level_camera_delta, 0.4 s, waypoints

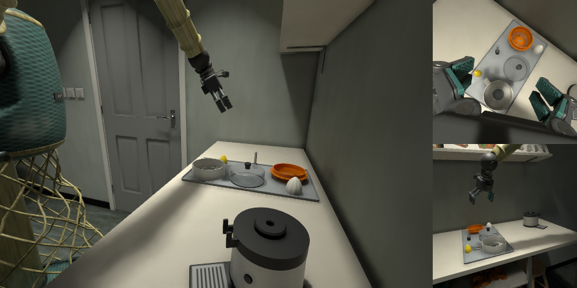R 42 72 844, 50 87 3, 5 1 -100, 112. Base. Camera 1233, 1 26 96, 100 -2 0

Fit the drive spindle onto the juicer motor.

R521526508500494499447 B500500500
